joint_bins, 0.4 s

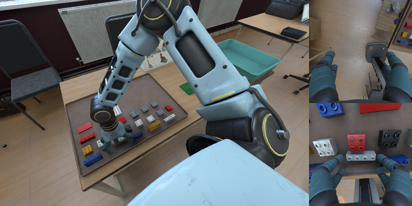R joints 124 13 -146 115 123 -38 173, 367 -94 27, -11 3 -99, -30 -95 0, 74, tips 19 -45 131, 19 45 131, -19 45 131, -19 -45 131. L joints 141 71 -114 108 -67 108 -53, 397 340 314, 0 0 -100, 0 -100 0, 112, tips 19 66 131, 19 -66 131, -19 -66 131, -19 66 131. Torso joints 660. Head -44 50. Camera 109 -52 556, 46 -45 -77, -70 -72 0

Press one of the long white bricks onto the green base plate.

128 128 128 128 128 128 128 136 128 133 128 128 124 128 128 124 128 128 132 128 128 128 128 128 128 128 128 255 128 128 128 128 128 128 128 128 128 128 128 128 128 128 128
